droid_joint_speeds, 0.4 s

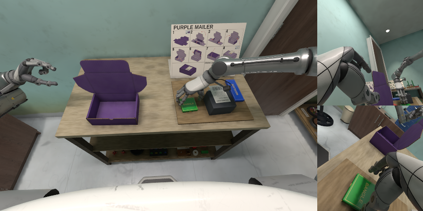R joints 68 64 -89 112 109 -37 -52, 534 -186 885, 0 0 -100, -10 100 0, 93, tips 10 -4 134, 24 103 137, 6 107 135, -11 107 131. L joints 32 62 -50 52 4 99 86, 564 413 1062, -12 -93 -34, -32 36 -88, 34, tips 13 -16 134, 16 -85 136, 6 -47 81, -11 -43 72. Torso joints 786. Base. Head -3 56. Camera 127 -2 1471, 55 -3 -83, -5 -100 0

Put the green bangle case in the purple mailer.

[-0.09, -0.10, -0.08, -0.11, -0.08, 0.12, -0.04, 0.10, 0.001, 0.013, 0.003, 0.002, 0.003, 0.002, 0.000, 0.000, 0.000, 0.000, 0.000, 0.000, 0.00, 0.00, 0.00, -0.01, 0.00, 0.00, 0.00, 0.67, 0.000, 0.000, 0.000, 0.000, 0.000, 0.000, 0.000, 0.000, 0.000, 0.000, 0.000, 0.000, 0.002, 0.000, 0.000, 0.000, 0.00, 0.00]
